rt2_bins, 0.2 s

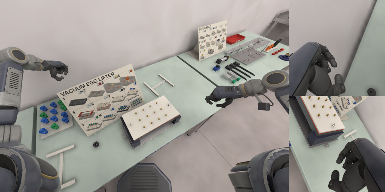R 421 -361 194, 1 0 -100, 42 91 1, 7, tips 17 31 107, 18 63 108, 7 43 74, -10 40 66, -21 39 59. L 596 474 230, 3 1 -100, -98 18 -2, 8, tips 18 -31 107, 18 -63 107, 6 -44 74, -10 -40 66, -22 -39 60. Base. Head 0 52. Camera 109 0 675, 61 0 -79, 0 -100 0

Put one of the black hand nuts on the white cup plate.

0 128 128 128 128 128 128 235 128 128 128 128 128 128 128 128 128 128 128 128 128 128 128 127 148 96 127 130 145 234 128 128 128 128 128 128 128 128 128 128 128 128 128 128 128 128 128 128 128 128
